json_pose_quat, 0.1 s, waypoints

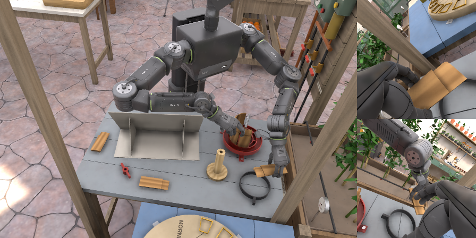R 451 -142 1016, 6 28 -96, 81 55 22, 69, tips 13 -1 105, 20 81 106, 5 80 105, -8 33 56, -18 32 50. L 631 -44 903, 0 0 -100, -93 36 0, 42, tips 13 -12 104, 20 -67 105, 6 -67 105, -9 -36 47, -19 -35 43. Base. Camera 1001 -757 1837, -61 39 -69, 51 86 3
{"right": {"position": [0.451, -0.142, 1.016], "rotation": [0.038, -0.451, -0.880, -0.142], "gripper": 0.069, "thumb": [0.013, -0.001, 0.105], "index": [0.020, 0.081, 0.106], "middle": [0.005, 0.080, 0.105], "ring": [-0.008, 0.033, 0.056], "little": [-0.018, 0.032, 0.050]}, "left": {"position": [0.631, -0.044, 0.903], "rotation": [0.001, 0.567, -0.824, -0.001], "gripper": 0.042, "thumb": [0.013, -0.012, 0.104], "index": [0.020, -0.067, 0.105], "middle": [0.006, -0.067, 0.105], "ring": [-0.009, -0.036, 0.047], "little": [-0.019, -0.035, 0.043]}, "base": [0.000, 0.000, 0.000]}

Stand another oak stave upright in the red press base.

{"right": {"position": [0.453, -0.136, 1.020], "rotation": [0.038, -0.451, -0.880, -0.141], "gripper": 0.067, "thumb": [0.013, 0.001, 0.105], "index": [0.020, 0.078, 0.106], "middle": [0.005, 0.078, 0.105], "ring": [-0.009, 0.034, 0.055], "little": [-0.017, 0.032, 0.050]}, "left": {"position": [0.626, -0.041, 0.907], "rotation": [-0.001, 0.566, -0.824, 0.000], "gripper": 0.028, "thumb": [0.014, -0.032, 0.101], "index": [0.019, -0.057, 0.104], "middle": [0.005, -0.056, 0.103], "little": [-0.018, -0.035, 0.043]}}
